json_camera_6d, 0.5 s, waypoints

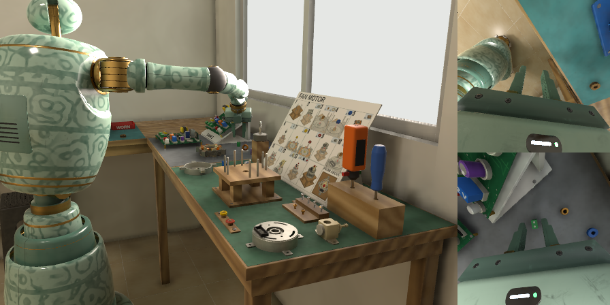R 45 -81 1716, 4 84 54, 99 2 -11, 32. L -688 -125 1755, 1 97 24, 51 -21 84, 32. Base. Camera 389, -1 -97 -24
{"right": {"position": [0.045, -0.081, 1.716], "rotation": [0.107, -0.542, 0.833, 0.993, 0.025, -0.112], "gripper": 0.032}, "left": {"position": [-0.688, -0.125, 1.755], "rotation": [-0.862, -0.117, 0.494, 0.508, -0.209, 0.836], "gripper": 0.032}, "base": [0.000, 0.000, 0.000]}

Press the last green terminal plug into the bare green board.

{"right": {"position": [0.045, -0.066, 1.719], "rotation": [0.123, -0.542, 0.831, 0.991, 0.027, -0.129], "gripper": 0.032}, "left": {"position": [-0.688, -0.125, 1.755], "rotation": [-0.862, -0.117, 0.494, 0.508, -0.209, 0.836], "gripper": 0.032}, "base": [0.000, 0.000, 0.000]}
